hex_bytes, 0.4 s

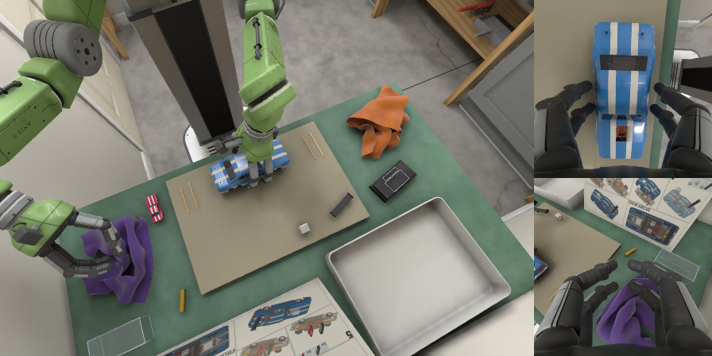R -313 493 30, 64 67 -38, -51 0 -86, 13, tips 18 -14 147, 18 14 146, -18 14 146, -18 -15 146. L -64 592 256, -21 97 -9, -41 -1 91, 86, tips 18 51 146, 18 -51 146, -18 -51 146, -18 51 146. Base. Camera 643, -3 94 35, 100 3 0

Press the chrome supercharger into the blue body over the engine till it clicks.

95B5D5A339B17C76B4D1D8007C28008008498018008488008007BF80078875853B87C7FF725516800800800800800800800800800800800800800800800
